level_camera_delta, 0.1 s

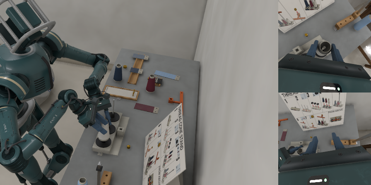R -55 987 1047, 71 70 0, 0 0 -100, 48. L -62 1131 1216, 37 76 -54, -82 0 -57, 43. Base. Camera 1283, 6 60 80, 100 -9 0

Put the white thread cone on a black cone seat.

R500500500 L500509500500500500490 B500500500
